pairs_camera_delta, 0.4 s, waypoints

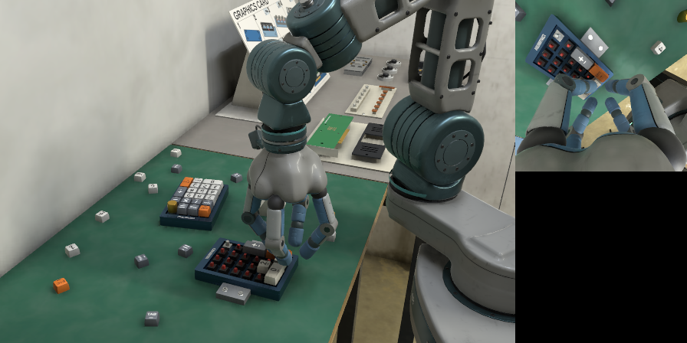R 47 108 815, 7 90 43, 93 10 -35, 28, tips 0 -23 156, 23 0 157, 0 24 157, -23 0 157. Base. Camera 530, 1 -89 -46

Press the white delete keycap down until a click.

position x=+8 y=+6 z=-1 rotation rx=-1.9 ry=+2.1 rz=-4.0 grip=+6 thumb thumb_x=+0 thumb_y=-3 thumb_z=+0 index index_x=+3 index_y=+0 index_z=+1 middle middle_x=+0 middle_y=+3 middle_z=+1 ring ring_x=-3 ring_y=+0 ring_z=+0 | base forward=+0 left=+0 turn_left=+0.0
